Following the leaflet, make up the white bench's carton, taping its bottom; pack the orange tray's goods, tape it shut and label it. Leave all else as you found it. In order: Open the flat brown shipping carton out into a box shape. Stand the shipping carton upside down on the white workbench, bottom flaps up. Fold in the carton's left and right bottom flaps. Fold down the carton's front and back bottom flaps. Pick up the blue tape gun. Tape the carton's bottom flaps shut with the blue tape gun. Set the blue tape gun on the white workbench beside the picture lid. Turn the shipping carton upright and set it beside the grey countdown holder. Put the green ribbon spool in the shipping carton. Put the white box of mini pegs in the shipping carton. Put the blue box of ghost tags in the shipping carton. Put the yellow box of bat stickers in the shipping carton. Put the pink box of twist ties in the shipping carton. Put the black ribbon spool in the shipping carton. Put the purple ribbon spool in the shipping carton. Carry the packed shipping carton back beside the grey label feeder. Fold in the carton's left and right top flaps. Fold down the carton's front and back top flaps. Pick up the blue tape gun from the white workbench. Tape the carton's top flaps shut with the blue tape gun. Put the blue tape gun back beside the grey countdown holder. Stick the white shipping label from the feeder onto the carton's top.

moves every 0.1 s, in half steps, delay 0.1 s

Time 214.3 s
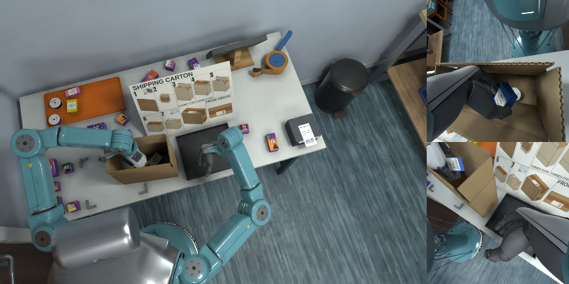C572 R483808317479569431462559571052t515513624i521581625m504581625e529794275 L412810328460585533429448547040t516486624i521430626m504430625e346746323

L497586510e505544514
L498570508e506534510
L500550506
L499530502
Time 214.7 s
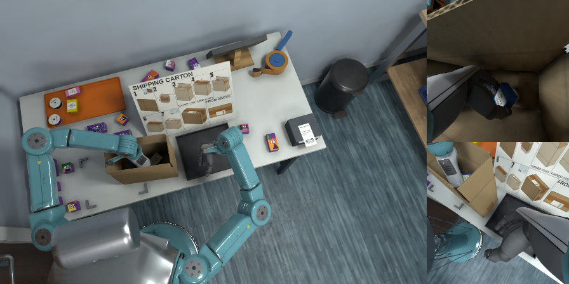C572 R483809317479569431462559571052t515513624i521581625m504581625e529793275 L411831330460585533429448547040t516486624i521430626m504430625e348755326

L500514500
Lt499486498i500508498
hold
hold
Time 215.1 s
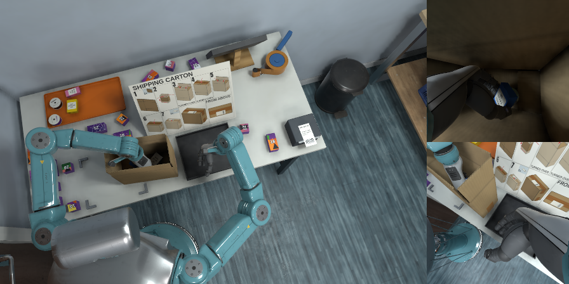C572 R483808317479569431462559571052t515513624i521581625m504581625e529793275 L411836330460586533429448547040t516486624i521430626m504430625e348758327

L500498500t500493499i500504499m500503499
L500496500t501499500i500501500m500501500
L500496500t501501500i500499500m500499500
L500492500t501501500i500498500m500498500
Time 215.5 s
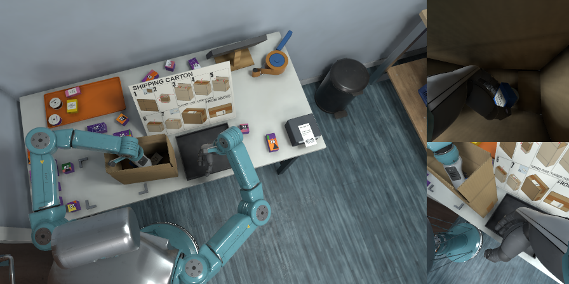C572 R483808317479569431462559571052t515513624i521581625m504581625e529793275 L411835330460586533429448547042t515487624i521430626m504430625e348757327

L501478498t500502500i500498500m500498500
L501460496t500502500i500497500m500497500
L502432492t500507500i500489500m500490500
L501406488t500509500i500485500m500486500
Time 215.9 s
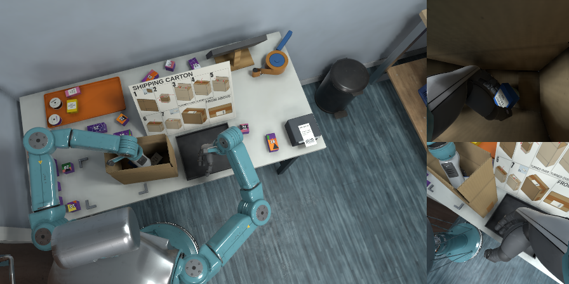C572 R483808317479569431462559571052t515513624i521581625m504581625e529793275 L411831330460586533429448547046t515489624i521427626m504427626e347755326

L501394490t500506500i500488500e489444480
L499394496500500500500t500501500e493446479
L500394500t500498500e495452480
L500394500e497456481
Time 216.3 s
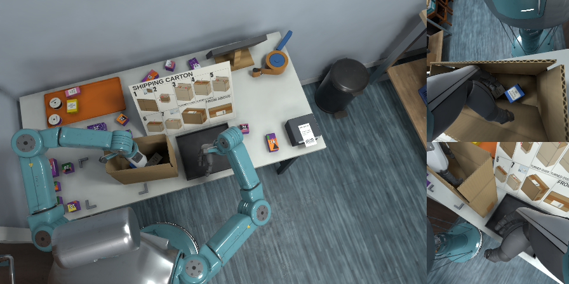C572 R483808317479569431462559571052t515513624i521581625m504581625e529794275 L412810328460586533429449547067t515496624i521413626m504414626e345745322

L502396501t500498500e503456480
L497400503500498500500
L479412523500488494500
L458432549502476486500
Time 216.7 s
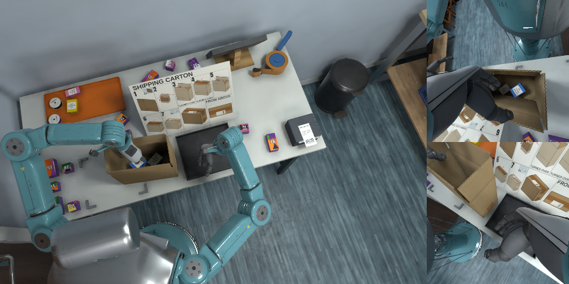C572 R483808317479569431462559571052t515513624i521581625m504581625e529793275 L411787328461586533428449547065t515494624i521413626m504413625e345736318

L438466566503474482500
L428496574504476485500e431524485
L426518573504480486500e432530483
L427528571505484489500e440534486
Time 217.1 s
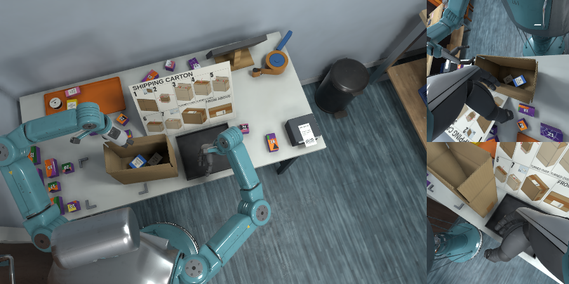C572 R483808317479569431462559571052t515513624i521581625m504581625e529793275 L400779340465590528416457533065t515493624i521413626m504413625e332738315

L425536569507486489500e444540487
L428540567507486489500e450540486
L428544565507486491500e456538486
L428548565507488491500e464536488
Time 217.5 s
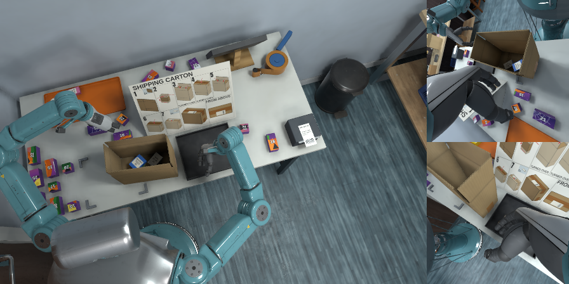C572 R483808317479569431462559571052t515513624i521581625m504581625e529793275 L384786355470591528409464522065t515493624i521413626m504413625e320746312

L429550563507490491500
L429552561507490491500
L432556558507488489500
L432556558509488490500
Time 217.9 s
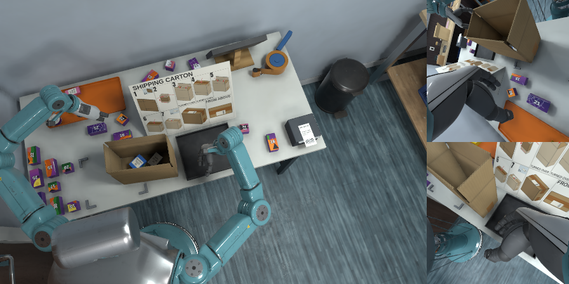C572 R483808317479569431462559571052t515513624i521581625m504581625e529793275 L369796369474592529406469512065t515493624i521413626m504413625e313754309

L431558556508490492500
L431558556508490492500
L431560554511490491500e486526490
L432562552511490489500e491524495
